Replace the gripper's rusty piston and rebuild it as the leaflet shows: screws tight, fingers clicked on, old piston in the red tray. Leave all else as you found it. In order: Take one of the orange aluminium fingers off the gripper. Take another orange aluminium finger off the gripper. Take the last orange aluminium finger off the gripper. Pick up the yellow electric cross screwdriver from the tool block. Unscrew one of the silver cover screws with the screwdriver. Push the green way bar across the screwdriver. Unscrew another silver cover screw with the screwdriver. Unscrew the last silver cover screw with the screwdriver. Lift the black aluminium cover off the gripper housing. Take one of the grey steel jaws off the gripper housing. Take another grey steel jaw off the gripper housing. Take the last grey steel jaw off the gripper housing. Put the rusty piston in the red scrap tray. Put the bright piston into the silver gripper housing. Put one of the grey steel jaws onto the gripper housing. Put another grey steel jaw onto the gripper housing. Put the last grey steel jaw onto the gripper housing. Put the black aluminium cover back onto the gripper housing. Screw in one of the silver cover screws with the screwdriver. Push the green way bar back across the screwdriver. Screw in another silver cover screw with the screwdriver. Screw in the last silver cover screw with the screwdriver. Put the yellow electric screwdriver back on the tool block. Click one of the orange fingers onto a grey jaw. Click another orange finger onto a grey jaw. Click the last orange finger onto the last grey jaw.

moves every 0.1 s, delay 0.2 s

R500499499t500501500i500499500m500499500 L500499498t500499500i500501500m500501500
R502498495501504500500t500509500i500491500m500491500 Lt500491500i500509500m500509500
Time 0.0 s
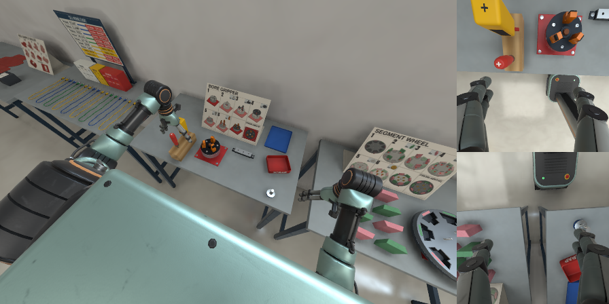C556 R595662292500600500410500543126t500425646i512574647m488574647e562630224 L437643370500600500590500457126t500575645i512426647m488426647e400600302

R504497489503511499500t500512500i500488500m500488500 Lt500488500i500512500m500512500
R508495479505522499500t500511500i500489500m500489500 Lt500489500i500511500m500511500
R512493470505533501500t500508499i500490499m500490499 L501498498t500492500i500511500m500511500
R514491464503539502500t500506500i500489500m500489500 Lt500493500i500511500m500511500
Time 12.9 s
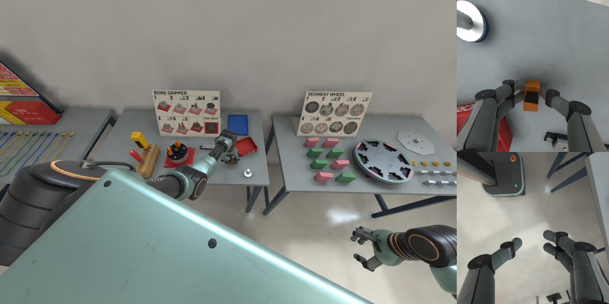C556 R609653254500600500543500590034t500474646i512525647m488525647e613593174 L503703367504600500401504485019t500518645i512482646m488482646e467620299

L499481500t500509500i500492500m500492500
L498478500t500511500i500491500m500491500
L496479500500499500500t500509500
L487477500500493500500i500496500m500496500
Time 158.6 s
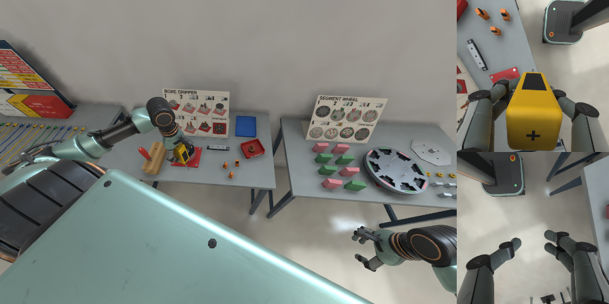C556 R611653254500600500543500590037t500473645i512526647m488526647e614592174 L449638339500600500457500410036t500527645i512474646m488474646e384587294

B499498493
hold
hold
hold
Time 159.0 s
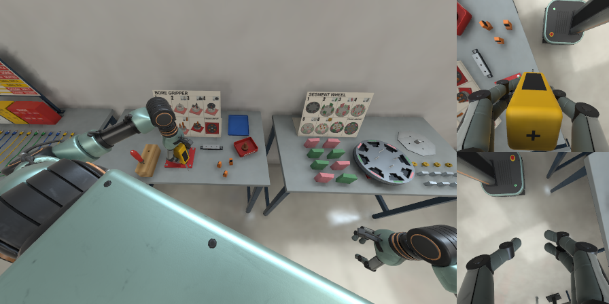C556 R611653254500600500543500590037t500473645i512526647m488526647e614592174 L449638339500600500457500410036t500527645i512474646m488474646e384587294

hold
hold
R498499506502500501500 L508499501500504499500
R494499517503501503500 L517500505500510497500
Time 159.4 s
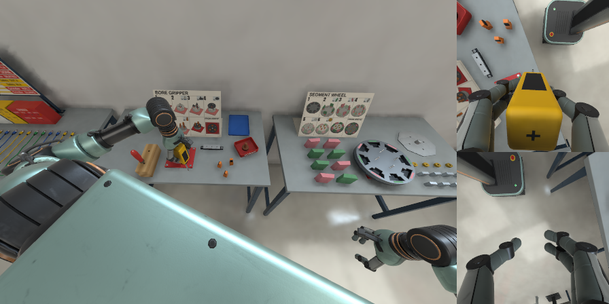C556 R611653254500600500543500590037t500473645i512526647m488526647e614592174 L449638339500600500457500410036t500527645i512474646m488474646e384587294

R490499531505502506500 L531502510501517493500
R486498542507502508500 L542504513503522489500
R484498549508503509500 L549506515505526487500t500474490m500519494
R483498552509503509500 L552506516506528486500
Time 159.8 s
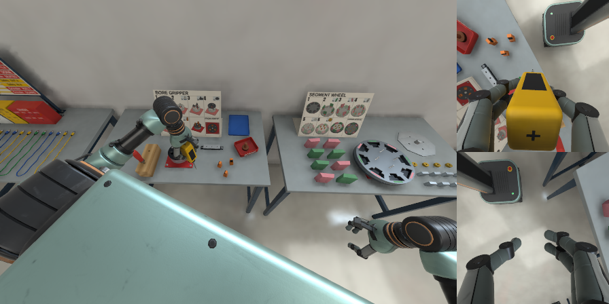C556 R607653267492599507545497589037t500473645i512526647m488526647e604610185 L462640343511599500437507422036t500527645i512474646m488474646e402609292

R483498551509503509500 L551505516507528488500
R482497551509503509500 L552505516508528489500
R482497552509503509500 L553505516507528491500
R483498552509503509500 L552505516507528493500
